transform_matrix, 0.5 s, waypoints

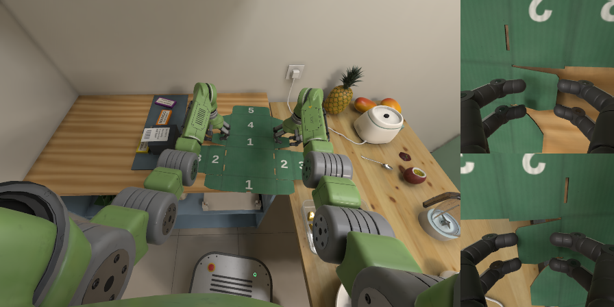R 672 -166 26, 0 14 -99, -5 99 14, 36, tips 18 -30 131, 18 23 129, -18 23 129, -18 -29 131. L 653 148 25, 1 -13 -99, -6 99 -13, 36, tips 18 31 132, 18 -21 129, -18 -21 129, -18 30 131. Base. Head 8 56. Camera 106 10 718, 55 8 -83, 14 -99 0
right matrix: -0.999 -0.052 -0.001 0.672 -0.052 0.989 0.137 -0.166 -0.006 0.137 -0.991 0.026; gripper: 0.036; thumb: 0.018 -0.030 0.131; index: 0.018 0.023 0.129; middle: -0.018 0.023 0.129; ring: -0.018 -0.029 0.131
left matrix: -0.998 -0.064 0.011 0.653 -0.065 0.989 -0.130 0.148 -0.003 -0.131 -0.991 0.025; gripper: 0.036; thumb: 0.018 0.031 0.132; index: 0.018 -0.021 0.129; middle: -0.018 -0.021 0.129; ring: -0.018 0.030 0.131
base: 0.000 0.000 0.000
head: 0.139 0.974

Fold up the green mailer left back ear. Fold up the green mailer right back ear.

right matrix: -0.998 -0.058 -0.010 0.667 -0.059 0.987 0.151 -0.119 0.002 0.151 -0.989 0.063; gripper: 0.031; thumb: 0.018 -0.028 0.131; index: 0.018 0.020 0.129; middle: -0.018 0.020 0.129; ring: -0.018 -0.023 0.129
left matrix: -0.998 -0.057 0.007 0.654 -0.058 0.988 -0.147 0.100 0.001 -0.147 -0.989 0.063; gripper: 0.032; thumb: 0.018 0.029 0.131; index: 0.018 -0.020 0.128; middle: -0.018 -0.020 0.128; ring: -0.018 0.022 0.129
